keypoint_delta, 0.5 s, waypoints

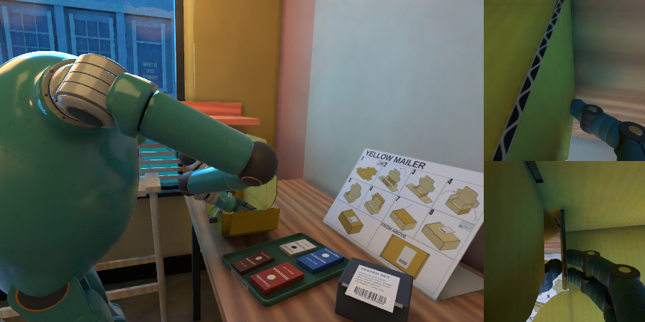R 52 346 822, 84 50 20, -22 -1 97, 0, tips 0 -10 146, 12 8 146, -12 7 147. L -44 366 1028, 67 74 2, -18 14 97, 3, tips 0 13 143, 12 -8 144, -12 -7 145. Base. Camera 401, 1 20 98, 100 -3 0

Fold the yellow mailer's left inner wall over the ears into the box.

R499501500509499467495499533t500484500i500517501m500518500 L500499499502500497500501506t500478489i500515492m500523487 B500500500
